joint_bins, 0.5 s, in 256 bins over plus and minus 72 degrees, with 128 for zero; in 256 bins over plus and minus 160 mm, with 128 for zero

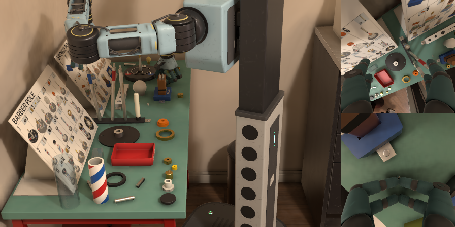R joints 81 59 -120 101 76 -54 54, 412 -298 -3, 0 0 -100, 100 -10 0, 0, tips 19 -6 109, 19 9 108, -19 7 109, -19 -7 109. L joints 88 43 -77 101 91 -102 143, 472 161 282, 0 0 -100, -10 -100 0, 112, tips 19 66 131, 19 -66 131, -19 -66 131, -19 66 131. Torso joints 714. Base. Camera -556 1457 906, 43 -77 -47, -89 -46 -5

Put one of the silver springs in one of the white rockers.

130 130 129 131 128 126 128 0 128 129 128 128 126 127 128 126 128 128 130 128 128 128 128 128 128 128 128 255 128 128 128 128 128 128 128 128 128 128 128 128 128 128 128 128
